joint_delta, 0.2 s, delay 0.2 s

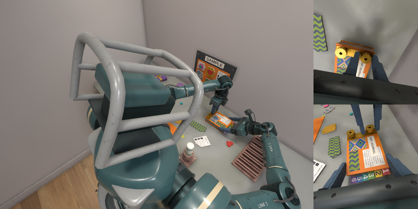R joints 62 30 -68 63 -62 64 -76, 564 -62 35, -1 82 -57, 100 1 -1, 92. L joints 70 -2 -53 45 -130 101 129, 590 37 52, -2 0 -100, 100 4 -2, 30. Torso joints 337. Base. Camera -54 -208 774, 42 53 -73, 75 -66 -4

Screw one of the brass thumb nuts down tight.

R499500501499501500498494 L492492525496472509665491 T501 B500500500
